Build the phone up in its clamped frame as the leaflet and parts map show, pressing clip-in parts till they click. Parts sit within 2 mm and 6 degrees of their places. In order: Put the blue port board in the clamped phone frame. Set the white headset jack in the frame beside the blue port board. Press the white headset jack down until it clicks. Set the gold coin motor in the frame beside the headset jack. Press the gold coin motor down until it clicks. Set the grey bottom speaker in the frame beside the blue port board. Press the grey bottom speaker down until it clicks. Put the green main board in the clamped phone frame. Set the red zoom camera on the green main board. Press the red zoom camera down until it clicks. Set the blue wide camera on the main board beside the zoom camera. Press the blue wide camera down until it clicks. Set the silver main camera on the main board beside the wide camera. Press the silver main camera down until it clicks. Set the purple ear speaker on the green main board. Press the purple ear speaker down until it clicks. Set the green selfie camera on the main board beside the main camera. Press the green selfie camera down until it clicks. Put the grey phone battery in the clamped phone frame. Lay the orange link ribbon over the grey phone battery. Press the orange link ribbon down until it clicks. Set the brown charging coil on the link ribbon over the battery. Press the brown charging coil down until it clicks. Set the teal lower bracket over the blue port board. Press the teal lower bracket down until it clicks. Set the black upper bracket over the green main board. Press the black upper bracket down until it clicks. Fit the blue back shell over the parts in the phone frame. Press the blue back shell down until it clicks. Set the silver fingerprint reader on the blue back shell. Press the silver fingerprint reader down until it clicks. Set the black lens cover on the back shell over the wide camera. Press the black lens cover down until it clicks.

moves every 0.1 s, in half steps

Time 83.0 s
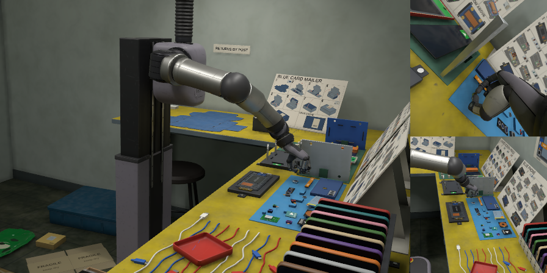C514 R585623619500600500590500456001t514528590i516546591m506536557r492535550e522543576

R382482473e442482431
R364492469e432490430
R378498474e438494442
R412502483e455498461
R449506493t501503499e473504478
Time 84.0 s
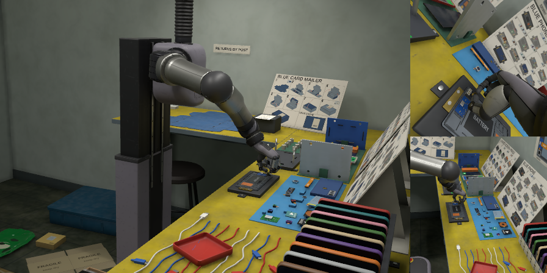C514 R558622613500600500590500456001t515528590i516546591m506536557r492535550e509542563

hold
hold
R500502500
R500506500502500499500
R500508500
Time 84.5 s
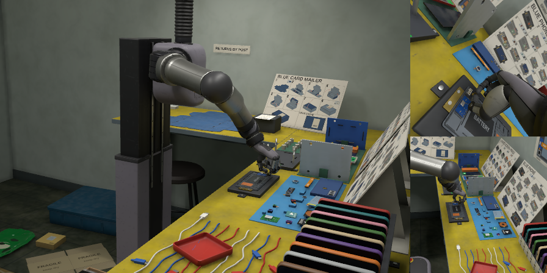C514 R559623613500600500590500456001t515528590i516546591m506536557r492535550e509542563

R500508500
R500506500
R501506502
R501504502
Ri500498499
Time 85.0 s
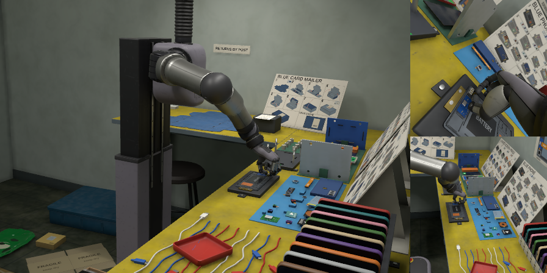C514 R559624613500600501590500456001t515528590i516546591m506536557r492535550e509543563

Rt500501500i500499500
Rt500499500i500501500
Rt500497500i500502500
Rt500496500i500504500
Rt500499500i499505500m500500502r500499502
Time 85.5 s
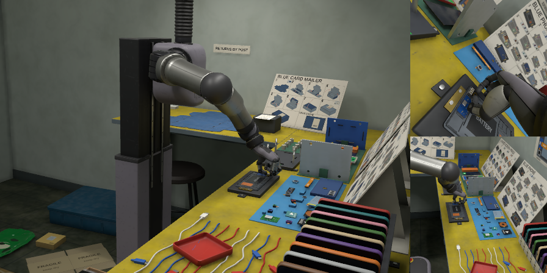C514 R559624613500600501590500456004t515525590i516548592m506536557r492535550e509543563

Rm500500504r500499503
Ri499503500m500500504r500499504
Rt500501500m500500504
R499496503r500500502
R498490501t500505500i501496500
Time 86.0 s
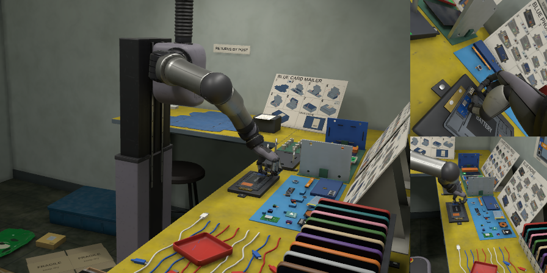C514 R559624613500600501590500456005t515527590i515552592m506536562r492534555e509543563

R497486499i501495500r500500501
R496486497
R496488497498500501500t500503500i500495500
R496490497i500495500
Rt500503500i500495500
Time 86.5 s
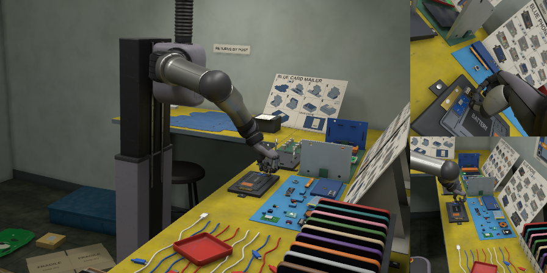C514 R558622612500600500590500456000t515532591i516545592m506536562r492534555e508541563

Rt500503500
Rt500504500
Rt500502500
Rt500502499i501496498m500500499r500500499
Rt500502498m500500498r500500498
Rm500500497r500500497
hold
Rm500500498r500500498
Rm500500498r500501498
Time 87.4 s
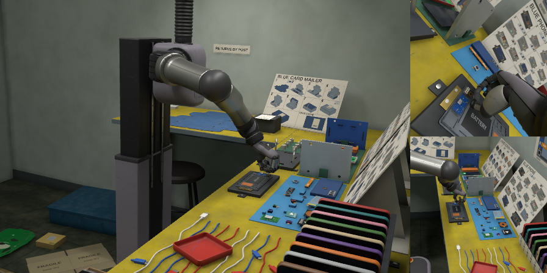C514 R558622612500600500590500456000t514533590i516542592m506536559r492534552e508541563

R500500504
R501504506
R502508508i500498498
R501508506
R500508504
R499510503
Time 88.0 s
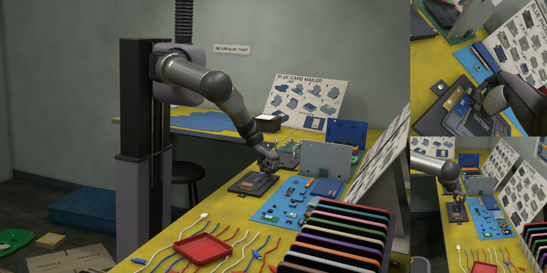C514 R558623613500600500590500456000t514534590i516543591m506536558r492535551e509542563

R499512503
R501516502t501502499
R501518502
R501522502t501503498i501497498m500501499r500500499
R501524502t501504499m500501498r500501498
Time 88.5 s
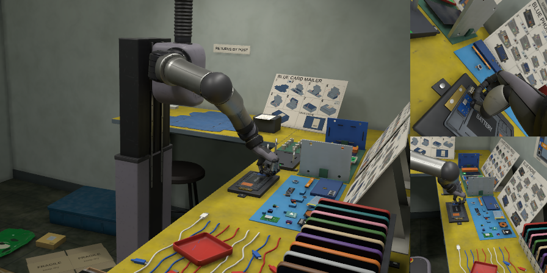C514 R558625613501600500590499456000t514533589i516542590m506536558r492535551e509543564

R499526503
Ri500496500m500500498
Rr500500499
hold
hold
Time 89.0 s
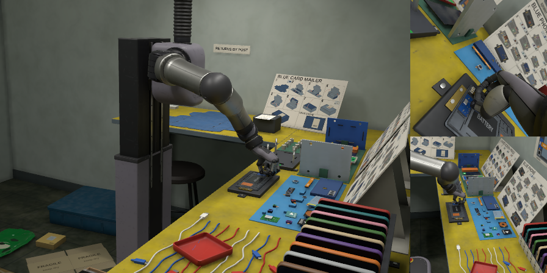C514 R558625613502600500590499456000t513533588i516542589m506537555r492535549e509543564

R500516500i500497500
R500508500t501500502i499501502m500500501r500500501
R500494500t501492503i499510503m499499504r500499504
R500480500499502503500t501487503i498517502r500498506e495492496
R505478488498514501500t500486502i497518502m500498504r500498506
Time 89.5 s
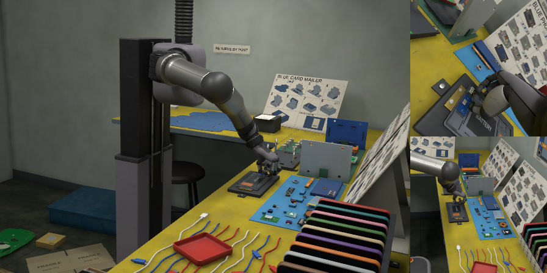C514 R558624613500600500590500456006t514525591i515553591m505536558r492534553e509542564

R510482472500532500500t500490500m500499503r500500504
R517490446500560500500t499496499i499504500m500501504r500500502
R525496422500584500500t500499500
R530498406500604500500i500499500e503520505
R532498397500612500500e508526511
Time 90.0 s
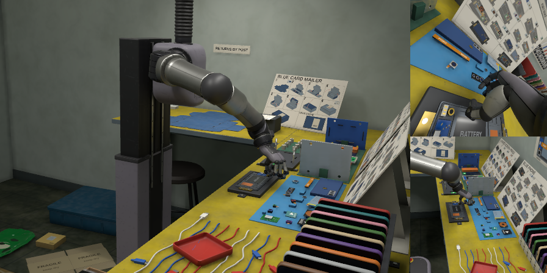C514 R563622599500600501557500418016t514519591i514560591m505537563r492534556e509543564

R533498395498616501500e512526514
R531500396498614501500
R526504412498598501500
R520510431500578500500
R512514458499550498500
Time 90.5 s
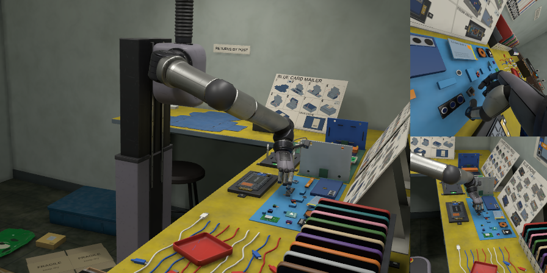C514 R568623580500600501491501400016t514519591i514559591m505537563r492534556e512548567

R507512478
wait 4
R499500503
hold
hold
R499504503500502500500
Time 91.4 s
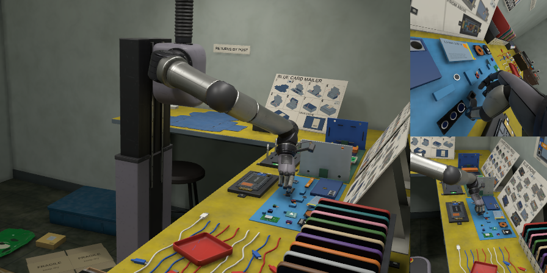C514 R569625579500600500484500401016t514519591i514559591m505537563r492534556e513550568

R498508501
R498514501
R499516503
R499514503
R499510503
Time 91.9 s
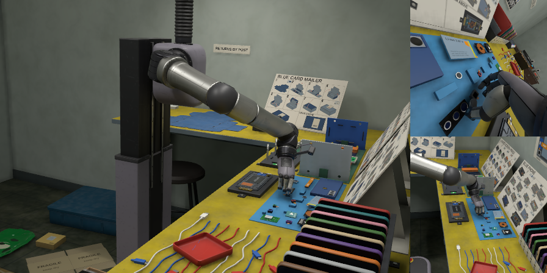C514 R569627579500600500483500401016t514519591i514559591m505537563r492534556e513551569

hold
hold
hold
Rt501505500i501495500
hold
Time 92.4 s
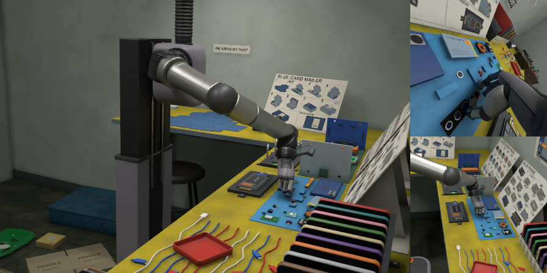C514 R569628579500600500483500401013t514521591i514557592m505537563r492534556e513551569

Rt500504500
Rt500502500i500495500
Rt500501500i500495500
Rt500502500i500495500
Rt500499499i500499499
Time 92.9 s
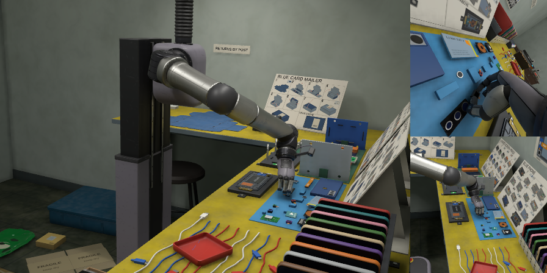C514 R569628579500600500483500401008t514524591i515552592m505537563r492534556e513551569

Rt500502498i501498498m500500498r500500498
Ri501497498m500500497
Rt500504499r500500497
Ri500496499m500500497
Rm500500497r500500498
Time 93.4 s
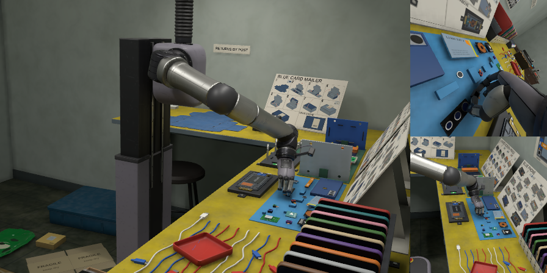C514 R569628579500600500483500401007t515524590i515552591m505537560r492534553e513551569

Rt500504499r500500498
Rm500500497r500500498
hold
R501490502i501495498m500500498r500500498
R499480503
R498464505500492500500
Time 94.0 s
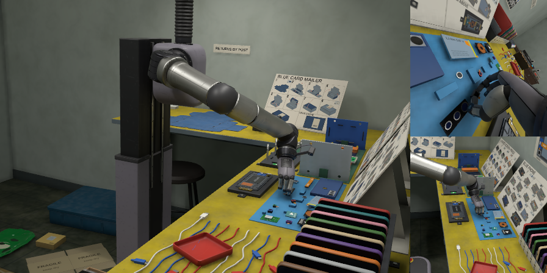C514 R569627579500600500483500401007t514524591i515552592m505537555r492534550e513551569

R493456513500480500500
R486462525500452500500m500501499r500501499e477474474
R480476540498426501500e467474467
R473488552498402501500e458476463
R469496561500386500500
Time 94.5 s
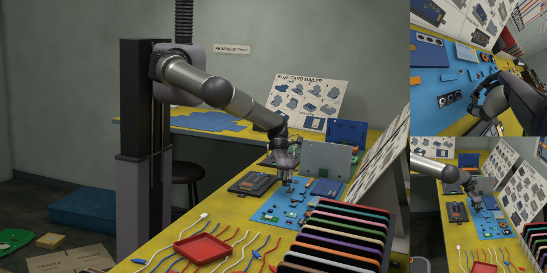C514 R566621584500600500519500402007t514524591i515552592m505538554r492535549e509545564

R466498565500378500500r499501499
R464498566500376500500
R464498566500376500500e444474466
R464498566501376502500
R465498568501376502500
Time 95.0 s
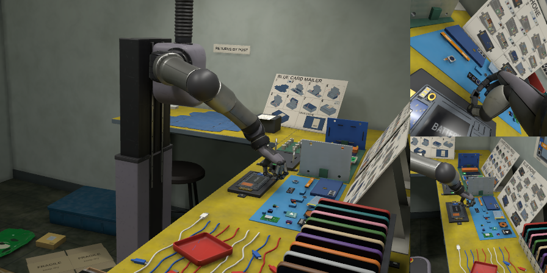C514 R560621596500600500587500451008t514524591i515552592m505538554r491535548e498539556

R465498568500376500500
R467498567500376500500e477462487
R466500565502376499500e497450499
R466498565502376499500e526438516
R466498565502376499500
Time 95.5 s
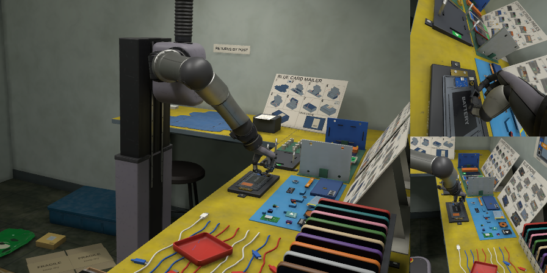C514 R554621608500600500596500527008t514524591i515552592m505538554r491535548e495531555

R469498561500380500500
R471500556500390500500
R477504542501414502500
R484508529501440502500
R490508516
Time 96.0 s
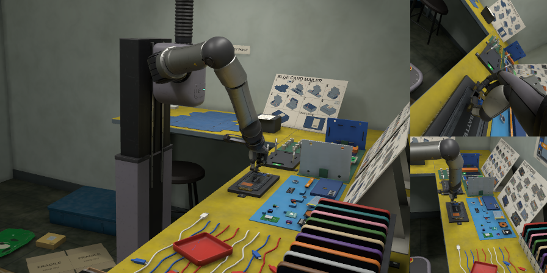C514 R548622620500600500549500587008t514524591i515552592m505538554r491535548e510518566

R496508509
hold
R499502503500498500500
R499500503
hold
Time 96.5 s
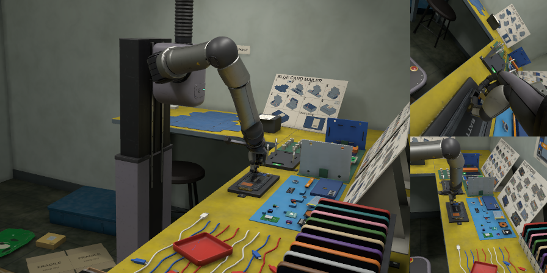C514 R547623621500600500543500590008t514524591i515552592m505538554r491535548e512518567

hold
R499502503499506512500
R502502504498510522500
R502504504498510522500
R502504504498506514500
hold
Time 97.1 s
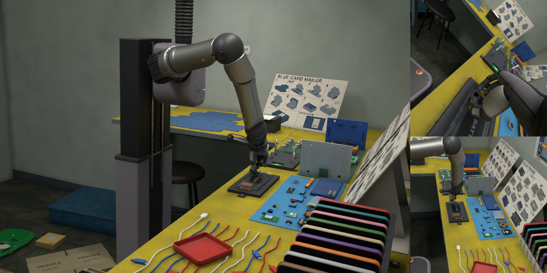C514 R547623621490600500547505588008t514524591i515551592m505538554r491535548e516515573

Rt501503499i500497499
Rt500501500i500499500
Rt500499500i500501500
Rt500498500i500503500
Rt500496500i500504500
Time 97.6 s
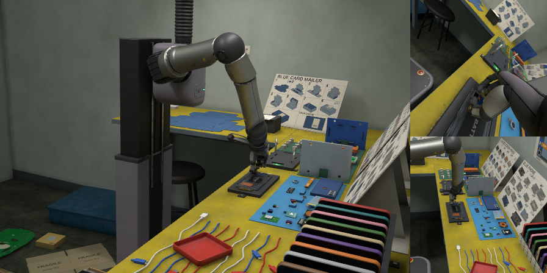C514 R547624621489599500547505588009t514523591i515552592m505538554r491535548e517515573

Rt500498500i500504500m500499502r500499502
Rm500499504r500499504
Rt500501500m500500505r500499505
Ri499501500m500500505r501499505
R501498502m500500504r501499504
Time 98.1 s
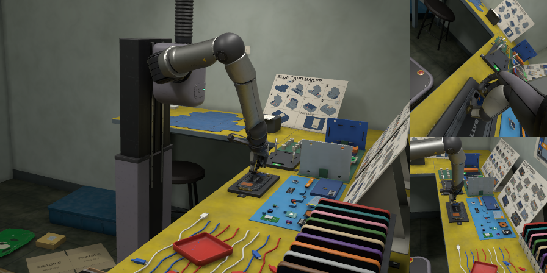C514 R547624621489599500547505588012t514522591i515556592m505537559r491534553e517515573

R501496502
R501492502m500500502
R500490500t500504500i500496500
R500488496500500491500t500505500i500495500m500500501
R501486488501500484500i501495500
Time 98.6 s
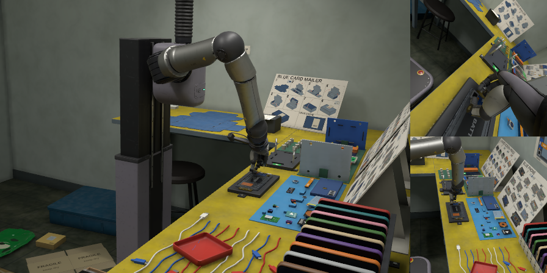C514 R547623621489599500547505588010t514524591i514555592m505537562r492533555e516514573

R500488487500500482500i501495500
R501490488501500484500i501495500
Rt500501500i500495500
R502496499t500502500i500495500
Rt500503500i500495500
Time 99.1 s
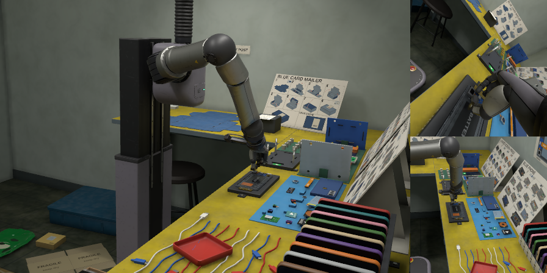C514 R548621618499600500547500588002t514527591i515548592m505537562r492533555e510516567

Rt500504499i501495499
Rt500504499
Rt500505499
Rt500504500
Rt500504500i500499500
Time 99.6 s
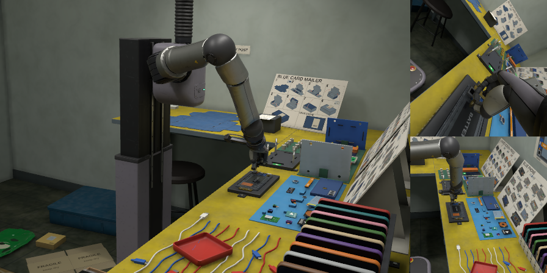C514 R548621618500600500547500588000t514532590i516543591m505537562r492533555e510516566

Rt500504500
Rt500502499i500497499m500500499
R498500501t501502498i501496498m500500497r500501498
R496504502r500500498
R495508503m500500497r500500498
R495508503i500497498m500500498r500500498
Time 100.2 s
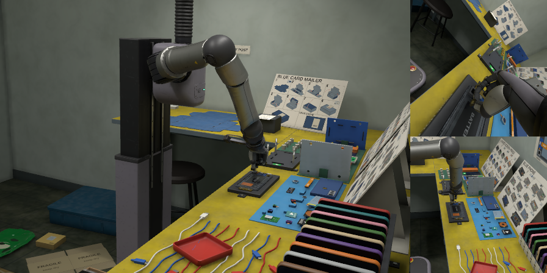C514 R547622618500600500547500588000t515534590i517542592m505537559r492534553e510517566

R496508502m500500498
R499510503
R501512502i500498499r500501499
R501516502
R501518502t500502499
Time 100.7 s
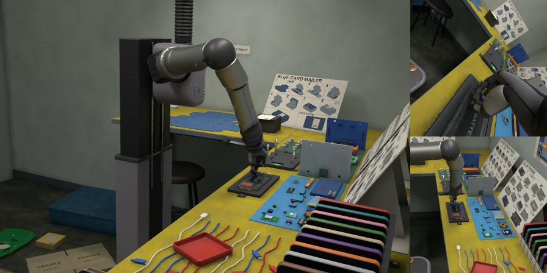C514 R547623619500600500547500588000t515533590i516542591m505537558r492535551e510519566

R500522500t501503499i501498499
R500524500t501505499i501496499m500500498r500500499
R500526500r500500498
R497526499i500497500m500500498
Rm500500498
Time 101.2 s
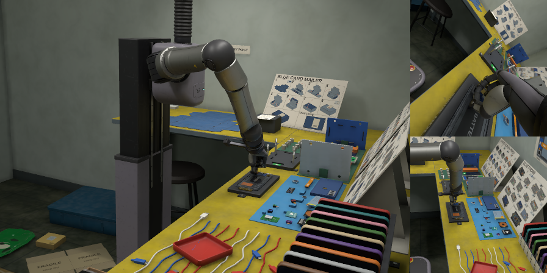C514 R547624619500600501547499588000t515533589i517541589m505537556r492535549e510520565

Rr499501499
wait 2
R497518499t500503500i500499501
R497510499t500496501i499506502m500500503r500499503
R497496499t499489502i498515503m500500505r500499505
R497482499498502501500t499486502i498518503m500501506
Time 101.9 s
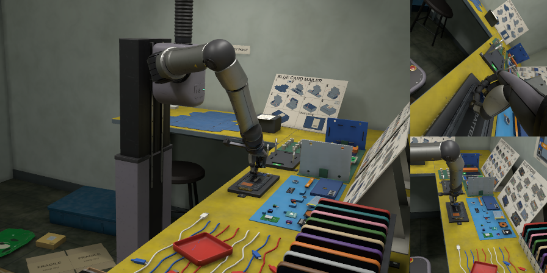C514 R547624618500600501547500588001t514528590i516547589m505537558r491535552e510520565

R500478491499506498500t499486502i497519503m500500505r501499504
R500480475499514498500t500493501m500500504r501499503
R500490439500532500500t500498500i499503500
R501494402500550500500i500499500r500500501
R500498371500566500500
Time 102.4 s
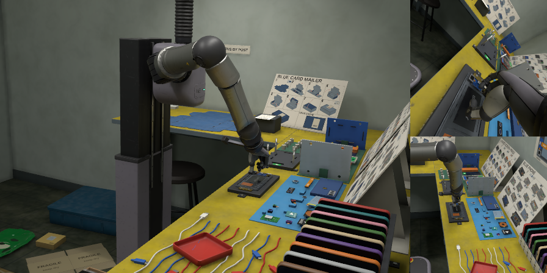C514 R547621610500600500560500580017t514519591i514561591m505537562r492534555e503518561

R500500353498574501500
R501500346498578501500i500499500
R500500344498580501500
R502498343500582500500
R502500343500582500500e421520478
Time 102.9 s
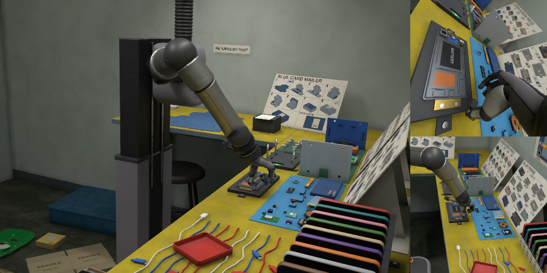C514 R548621579500600500593500538016t514519590i514560591m505537562r492534556e483520552

R501500342500582500500
R499500343498582501500
R500500344498580501500
R501500351498578501500
R501508373497566499500
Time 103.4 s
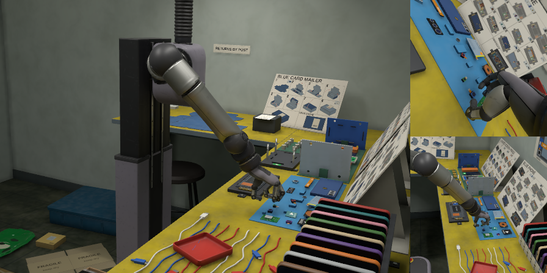C514 R548622544500600501597501477016t514519590i514560591m505537562r492534556e474523550

R500516401499552498500
R500518439499532498500
R499516469
R501510488498506501500
hold
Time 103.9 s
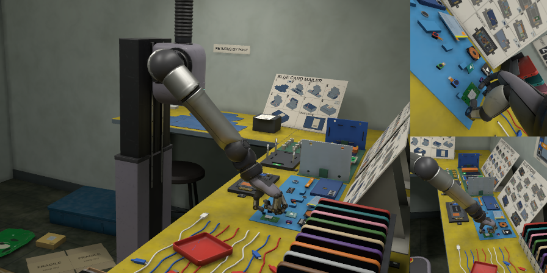C514 R548625534500600500591500459016t514519590i514560591m505537562r492534556e475527550

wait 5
R502498504
hold
hold
hold
R501502502
R502506504500502500500
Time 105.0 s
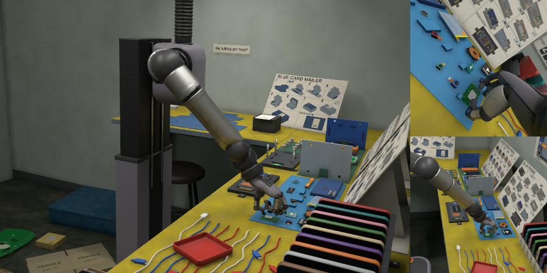C514 R548625534500600500591500459016t514519590i514560591m505537562r492534556e475527550

R502512504
R502514504
R501512502
R499508503
R499504503
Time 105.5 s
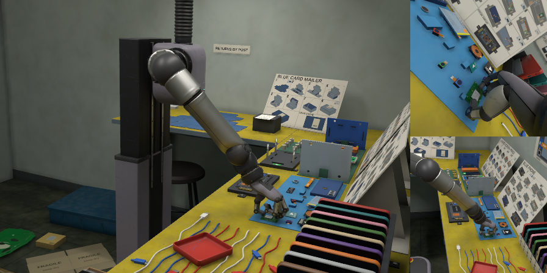C514 R548628534500600500591500458016t514519590i514560591m505537562r492534556e476530550

hold
hold
Rt500504500i500496500
Rt501504500i501495500
Rt501504500
Ri501495500
